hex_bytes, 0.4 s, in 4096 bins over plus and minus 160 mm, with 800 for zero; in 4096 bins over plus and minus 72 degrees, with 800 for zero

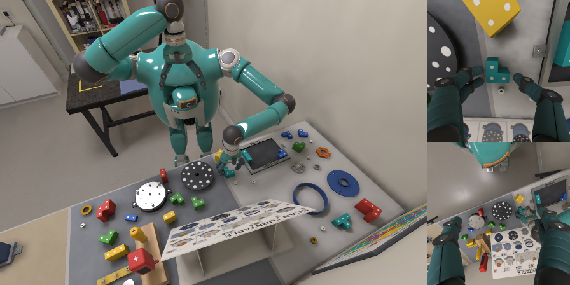R -116 386 592, 0 100 0, 100 0 9, 126, tips 0 -75 146, 12 74 147, -12 74 147. L 60 746 465, 1 100 0, 96 -1 29, 51, tips 0 34 145, 12 -34 146, -12 -34 146. Base. Camera 787, -1 76 64, 100 2 0

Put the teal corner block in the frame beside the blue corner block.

8008008008008008000008008008008008008008008008007F8804842800800800940800800800800800800800800800800800800
